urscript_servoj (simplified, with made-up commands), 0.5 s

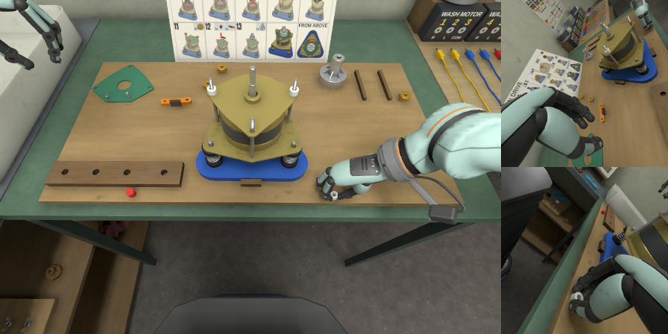R joints 92 88 -91 138 102 -37 -5, 375 -155 830, -1 0 -100, 19 98 0, 6, tips 13 28 104, 20 47 105, 5 48 105. L joints 129 100 -103 107 148 -69 -11, 500 296 1025, 0 0 -100, -56 83 0, 21, tips 13 -22 105, 20 -56 106, 5 -56 105. Torso joints 148. Base. Head 0 46. Camera 201 0 1240, 49 0 -87, 0 -100 0
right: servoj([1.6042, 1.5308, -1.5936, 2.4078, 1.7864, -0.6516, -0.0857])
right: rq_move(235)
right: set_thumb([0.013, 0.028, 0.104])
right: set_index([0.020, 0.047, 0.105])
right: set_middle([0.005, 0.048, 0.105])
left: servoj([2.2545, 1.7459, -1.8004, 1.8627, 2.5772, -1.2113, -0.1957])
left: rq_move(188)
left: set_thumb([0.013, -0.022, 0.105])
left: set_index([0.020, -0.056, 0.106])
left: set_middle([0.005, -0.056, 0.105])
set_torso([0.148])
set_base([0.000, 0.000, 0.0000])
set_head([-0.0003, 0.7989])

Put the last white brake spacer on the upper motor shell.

right: servoj([1.6290, 1.5476, -1.5789, 2.4184, 1.8295, -0.6747, -0.0814])
right: rq_move(255)
right: set_thumb([0.014, 0.037, 0.101])
right: set_index([0.019, 0.043, 0.103])
right: set_middle([0.005, 0.044, 0.103])
left: servoj([2.2548, 1.7469, -1.8003, 1.8636, 2.5771, -1.2115, -0.1954])
left: rq_move(187)
left: set_thumb([0.013, -0.021, 0.105])
